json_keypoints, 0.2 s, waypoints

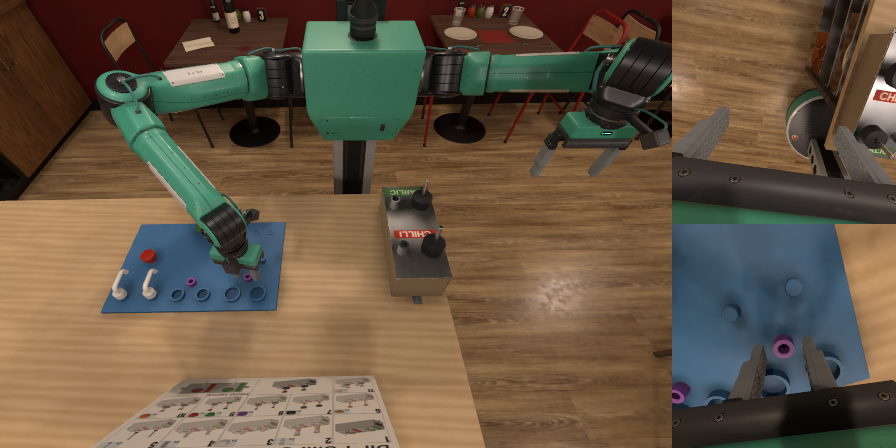R 587 -304 36, 0 0 -100, 19 98 0, 38. L 501 400 317, 0 0 -100, 0 -100 0, 110. Base. Camera 987 -64 758, -62 -1 -79, -1 100 -1
{"right": {"points": [587.9, -303.9, 156.3, 582.0, -332.2, 36.4, 592.7, -275.6, 36.3]}, "left": {"points": [501.7, 400.2, 437.0, 501.5, 335.3, 317.0, 501.3, 465.3, 317.0]}, "base": [0.0, 0.0, 0.000]}

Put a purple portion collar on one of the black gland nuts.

{"right": {"points": [587.8, -303.5, 145.7, 582.0, -331.7, 25.7, 592.8, -275.1, 25.7]}, "left": {"points": [501.6, 400.1, 437.1, 501.5, 335.1, 317.1, 501.3, 465.1, 317.1]}, "base": [0.2, 0.0, 0.000]}
